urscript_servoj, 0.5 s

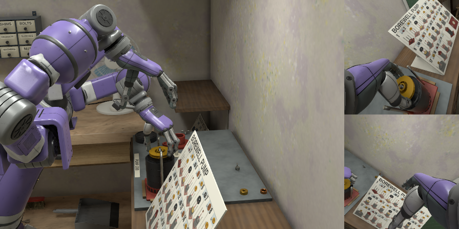R joints 35 121 50 115 117 -88 46, 378 -243 393, 0 0 -100, 100 0 0, 96, tips 15 -12 123, 21 106 124, 4 106 125, -13 107 122. L joints 131 39 -80 135 70 -81 64, 419 14 154, 2 2 -100, -84 55 -1, 63, tips 15 -7 124, 24 -84 125, 7 -85 125, -10 -43 56. Torso joints 306. Base. Camera 344 -1233 707, 9 94 -33, 99 -10 -3
servoj([0.6152, 2.1171, 0.8784, 2.0026, 2.0356, -1.5381, 0.8063]) # right
rq_move(0) # right
set_thumb([0.015, -0.012, 0.123]) # right
set_index([0.021, 0.106, 0.124]) # right
set_middle([0.004, 0.106, 0.125]) # right
set_ring([-0.013, 0.107, 0.122]) # right
servoj([2.2939, 0.6815, -1.3961, 2.3559, 1.2231, -1.4091, 1.1237]) # left
rq_move(89) # left
set_thumb([0.015, -0.007, 0.124]) # left
set_index([0.024, -0.084, 0.125]) # left
set_middle([0.007, -0.085, 0.125]) # left
set_ring([-0.010, -0.043, 0.056]) # left
set_torso([0.306])
set_base([0.000, 0.000, 0.0000])

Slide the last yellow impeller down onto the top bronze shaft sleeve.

servoj([2.2904, 0.6820, -1.3995, 2.3573, 1.2203, -1.4084, 1.1251]) # left
rq_move(66) # left
set_thumb([0.015, -0.002, 0.124]) # left
set_index([0.024, -0.089, 0.125]) # left
set_middle([0.007, -0.091, 0.125]) # left
